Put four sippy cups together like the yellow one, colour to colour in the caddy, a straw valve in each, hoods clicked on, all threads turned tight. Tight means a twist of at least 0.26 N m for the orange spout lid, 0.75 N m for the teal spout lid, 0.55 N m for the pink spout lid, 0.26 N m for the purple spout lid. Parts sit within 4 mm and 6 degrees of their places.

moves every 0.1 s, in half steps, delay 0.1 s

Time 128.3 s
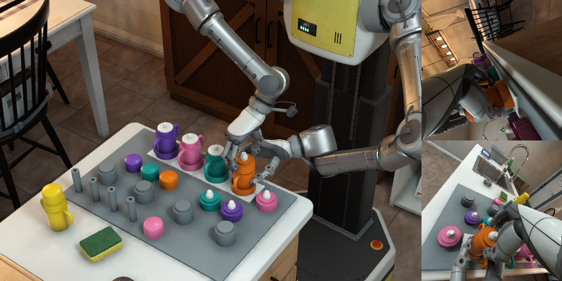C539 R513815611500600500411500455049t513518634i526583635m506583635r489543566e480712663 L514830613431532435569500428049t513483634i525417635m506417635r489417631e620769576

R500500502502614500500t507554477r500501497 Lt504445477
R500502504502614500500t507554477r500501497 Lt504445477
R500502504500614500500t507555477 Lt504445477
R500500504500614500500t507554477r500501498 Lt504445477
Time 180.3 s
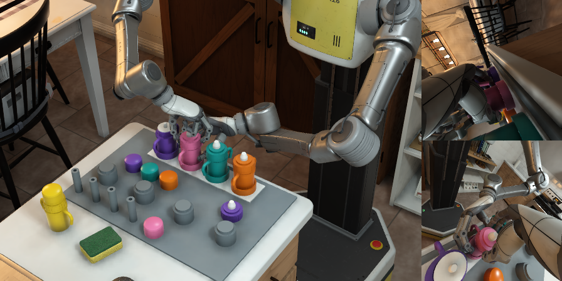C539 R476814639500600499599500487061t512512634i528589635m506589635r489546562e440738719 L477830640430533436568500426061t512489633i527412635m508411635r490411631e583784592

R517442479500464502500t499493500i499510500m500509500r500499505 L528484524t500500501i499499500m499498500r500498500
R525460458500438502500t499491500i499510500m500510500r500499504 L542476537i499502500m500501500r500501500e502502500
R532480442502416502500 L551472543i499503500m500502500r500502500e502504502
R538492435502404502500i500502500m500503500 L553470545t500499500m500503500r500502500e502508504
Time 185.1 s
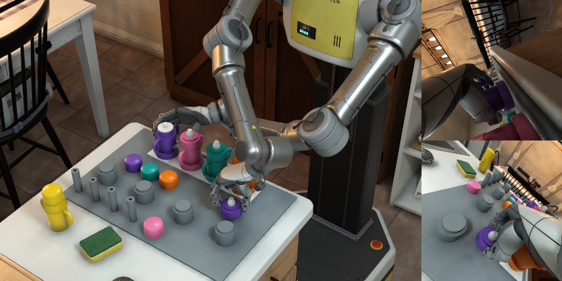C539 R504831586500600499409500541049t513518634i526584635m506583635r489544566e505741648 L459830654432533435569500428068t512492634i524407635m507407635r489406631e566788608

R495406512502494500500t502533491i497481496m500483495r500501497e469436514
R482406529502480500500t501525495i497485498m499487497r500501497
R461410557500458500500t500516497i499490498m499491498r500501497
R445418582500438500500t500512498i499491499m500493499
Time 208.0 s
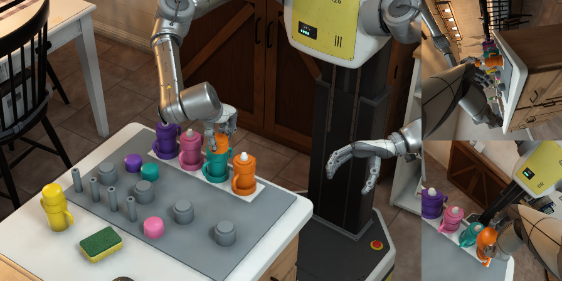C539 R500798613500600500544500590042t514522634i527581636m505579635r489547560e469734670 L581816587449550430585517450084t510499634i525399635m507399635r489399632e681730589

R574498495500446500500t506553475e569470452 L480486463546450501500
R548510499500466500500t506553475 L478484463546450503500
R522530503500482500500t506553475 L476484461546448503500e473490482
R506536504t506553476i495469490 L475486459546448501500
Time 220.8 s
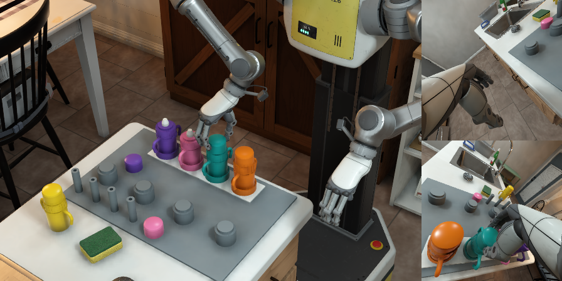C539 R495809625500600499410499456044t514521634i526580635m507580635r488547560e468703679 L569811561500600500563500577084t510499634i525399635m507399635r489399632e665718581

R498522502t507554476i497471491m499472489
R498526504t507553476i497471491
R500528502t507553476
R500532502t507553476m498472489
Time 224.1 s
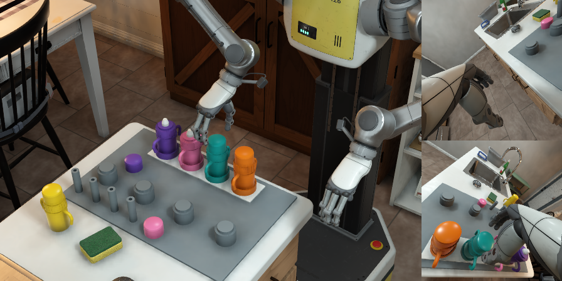C539 R495801625500600500418500442071t512508634i526594636m507595635r489544568e465697685 L569811561500600500563500577084t510499634i525399635m507399635r489399632e665718581

R421492519500536500500i500506500m500506500
R391500525500548500500i500502500m500502500r500500502e470508536
R374500528500556500500m500499500e468510540
R370498530498558500500e468516540
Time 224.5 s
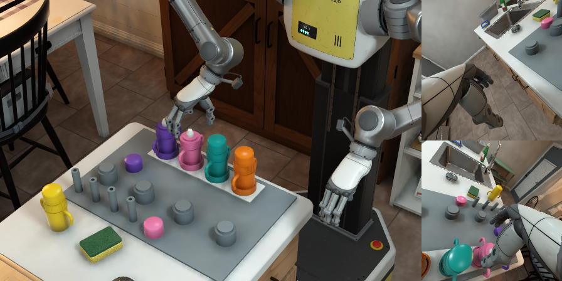C539 R476799629500600500405500469086t510500634i526601636m507602635r489544571e460696693 L569811561500600500563500577084t510499634i525399635m507399635r489399632e665718581

R374500530500556500500e472522534
R376504528500556502500e475526524
R385524525500552502500e479538509
R399552522500544502500
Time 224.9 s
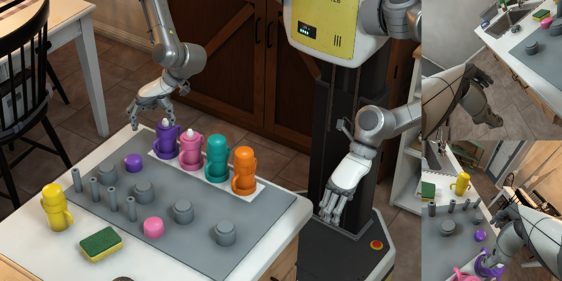C539 R448800635500600499401500511085t510500634i526601636m507601635r489544571e454700701 L569811561500600500563500577084t510499634i525399635m507399635r489399632e665718581

R425576519500532502500
R455588513500520502500
R480582507500510502500
R496566502
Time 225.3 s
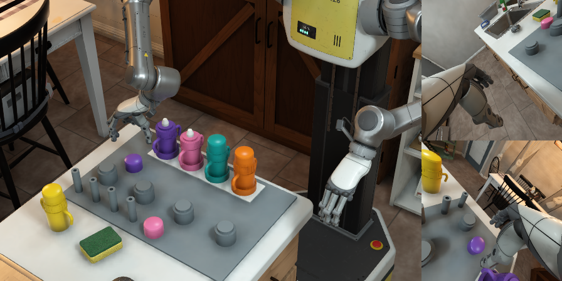C539 R434814638500600500405500531085t510500634i526601636m507601635r489544571e450712699 L569811561500600500563500577084t510499634i525399635m507399635r489399632e665718581

R502546502498500500500
R502526502
R500510502
R500502504
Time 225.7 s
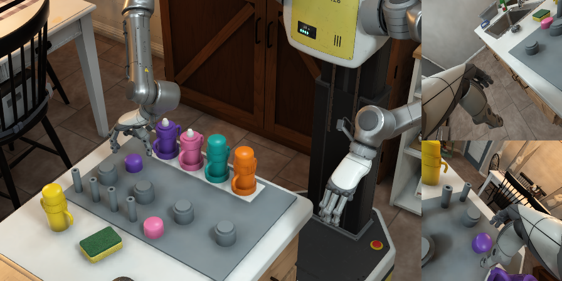C539 R434826638500600500406500533085t510500634i526601636m507601635r489544571e450720696 L569811561500600500563500577084t510499634i525399635m507399635r489399632e665718581

hold
hold
hold
R500508502t501504500i500498500m500497500
R502520502t501508500i500494500m500493500
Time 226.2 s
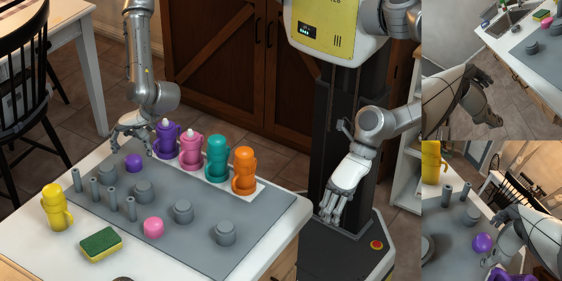C539 R434826638500600500406500533085t510500634i526601636m507601635r489544571e450720696 L569811561500600500563500577084t510499634i525399635m507399635r489399632e665718581

R500530504t502510500i500491500m500490500
R500534504t502511501i500490500m500489500
R502530504t502511501i500489500m500489500
R502518502t502511500i500489500m500489500
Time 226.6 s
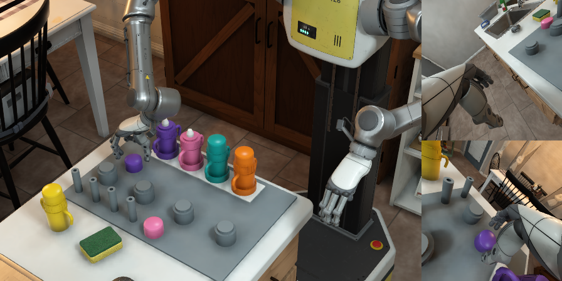C539 R434832638500600500406500533065t512511634i526592636m507591635r489544571e450724695 L569811561500600500563500577084t510499634i525399635m507399635r489399632e665718581

R500508504t501509500i500489500m500489500
Rt501508500i500489500m500489500
Rt500507499i499496499m500496499
Rt503530492i498488497m500488495r500500497
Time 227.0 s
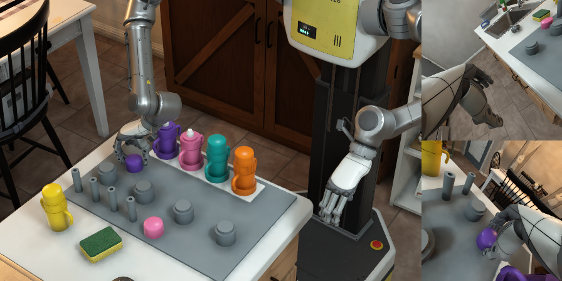C539 R434835638500600500406500533047t513518635i526580636m507580636r489544571e450726694 L569811561500600500563500577084t510499634i525399635m507399635r489399632e665718581

Rt506549481i497479493m499480491
R498498502t507553477i497474492m499475490r500500497
R500490502t507553476i496470491m499472489r500500497
R500476502t507552477i496469491m500471489r500500497
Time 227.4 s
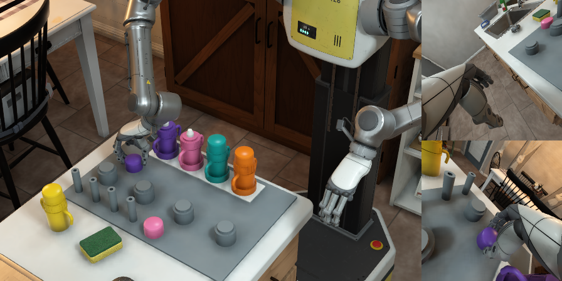C539 R434835638500600500406500533043t514522634i526581635m506581635r489544569e450726694 L569811561500600500563500577084t510499634i525399635m507399635r489399632e665718581

R500450504t507552476r500500497
R502424504t506552476r500501497e503452510
R506408504500498500500t507553476r500501497
R513404509500492500500t507553475r500501497
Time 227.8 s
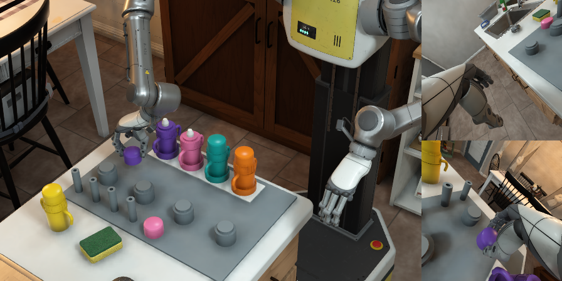C539 R434825638500600499406500533043t514522634i527580636m507580635r489544565e450719696 L569811561500600500563500577084t510499634i525399635m507399635r489399632e665718581

R536402524500478500500t507553475r500501497
R561404540502462500500t507553475
R579416553502450500500t506552475r500501498
R588434557500446500500t506552476m499471488r500501499
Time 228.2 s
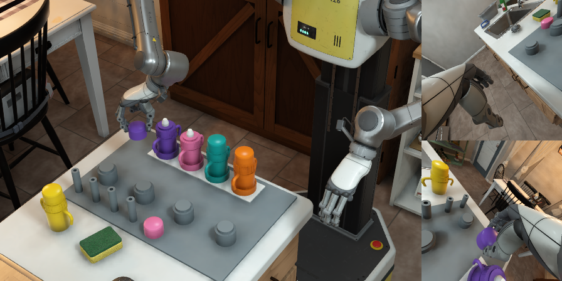C539 R439807641500600499402500522043t514522634i527581636m507580635r489545561e450703707 L569811561500600501563500577084t510499634i525399635m507399635r489399632e665718581

R575468547500456500500t506552476e503462544
R552504533502468498500t506552476e501488516
R529536516502482498500t506552476
R510552507502492498500t506552476
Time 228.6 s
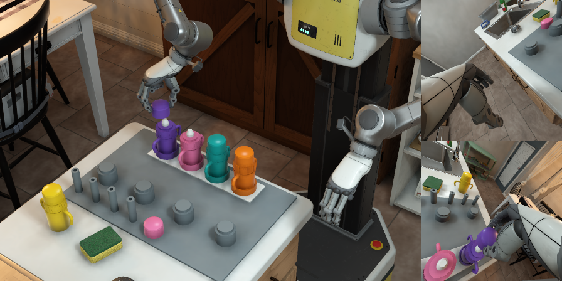C539 R457796652499600499401499484043t514522634i527580636m507580635r489547560e451693717 L570811561500600500563500577084t510499634i525399635m507399635r489399632e665718581

R502542504t506552476
R500522506500500500500t506552476
R502506506t506552476
Rt506552476
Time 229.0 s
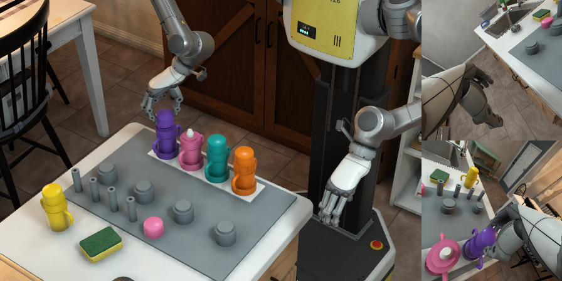C539 R458805652500600500402500481043t514522634i527580636m507580635r489547560e449698714 L569811560500600501563500577084t510499634i525399635m507399635r489399632e665718581

Rt506552476
Rt506552476
Rt506552476
Rt506552476
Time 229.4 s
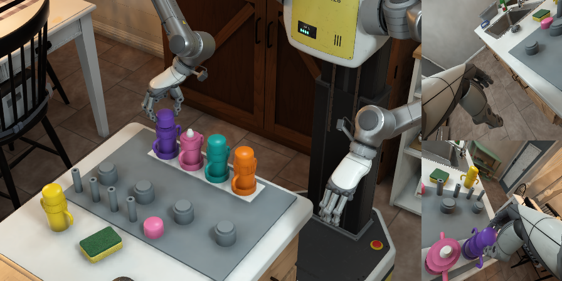C539 R458805653500600500402500481043t514522634i527580636m507580635r489547560e449698714 L569811561500600500563500577084t510499634i525399635m507399635r489399632e665718581

R500500504t506552476
R500502504t506552476
R500506502t506552476
R500508502t506552476
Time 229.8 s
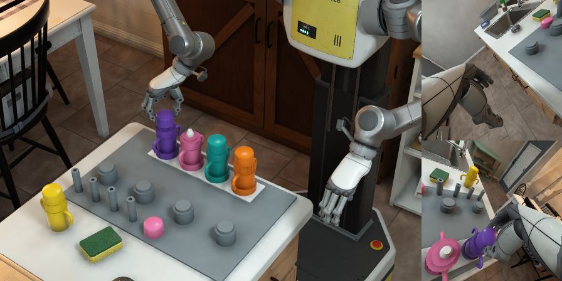C539 R458806653500600500402500481043t514522634i527580636m507580635r489547560e449699714 L569811561500600500563500577084t510499634i525399635m507399635r489399632e665718581

R500510502t506552476
R500510502t506552476
R500510502t506552476
R500510504t507552476
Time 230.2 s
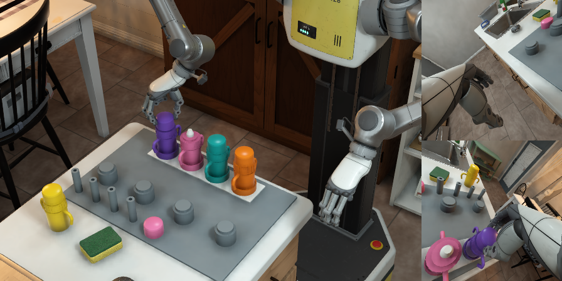C539 R458808653500600500402500481043t514522634i527580636m507580635r489547560e449700713 L569811561500600500563500577084t510499634i525399635m507399635r489399632e665718581

R500514504t507553476
R500518502t507552476
R500522502t507552476
R498526502t507553476
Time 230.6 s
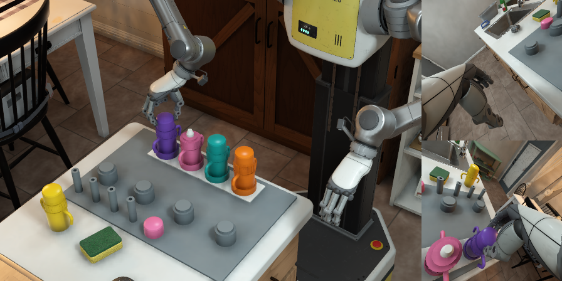C539 R458809653499600499402499481043t514522634i527580636m507580635r489547560e449701712 L570811561500600500563500577084t510499634i525399635m507399635r489399632e665718581

R498528502t507552476
R498532502t507553476
R498500502t507553476m499472489
R498500502t507553476
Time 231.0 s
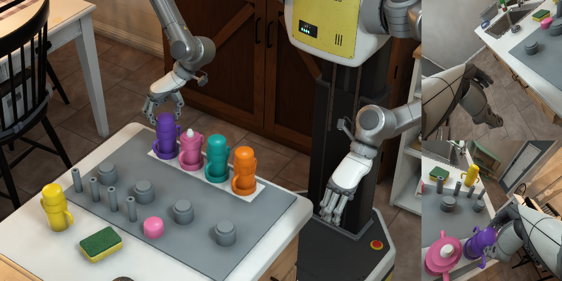C539 R458809653499600499402499481043t514521634i527580635m507580635r489547560e449702712 L570811561500600500563500577084t510499634i525399635m507399635r489399632e664718581

Rt507553476
Rt507553476
Rt507553476
Rt507553476
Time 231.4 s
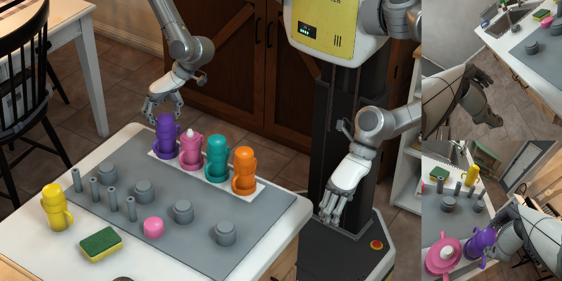C539 R458809652500600500402500481043t514521634i527580635m507580635r489547560e449701712 L569811560500600501563500577084t510499634i525399635m507399635r489399632e665718581

R500502504t507553476
R500500504t507553476
R500498502500494500500t507553476
R502498502500486500500t507553476
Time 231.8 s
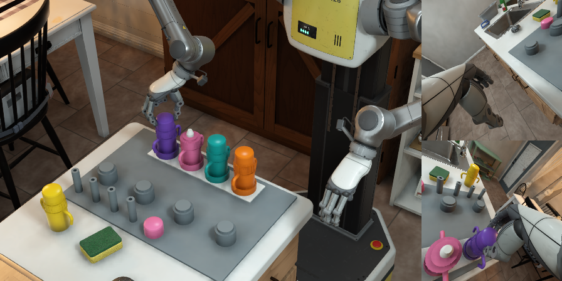C539 R458809653500600500402500481043t514521634i527580635m507580635r489547560e449701712 L569811561500600500563500577084t510499634i525399635m507399635r489399632e665718581

R502498504500486500500t507553476
Rt507553476
Rt507553476
Rt507553476
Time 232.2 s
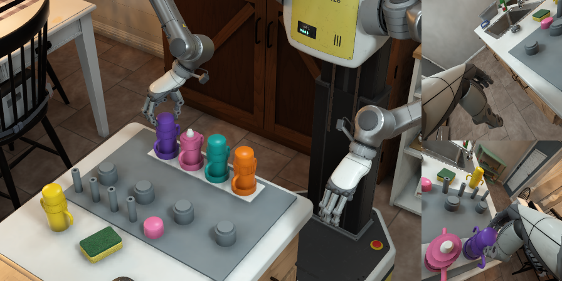C539 R458809653499600500404499474043t514521634i527580636m507580635r489547560e448700714 L569811561500600500563500577084t510499634i525399635m507399635r489399632e665718581

Rt507553476
Rt503529492i498485497m499485496
Rt500501500i500499500m500499500
R500496504t500499500i500501500m500501500
hold
R500498502t500501500i500501500m500501500
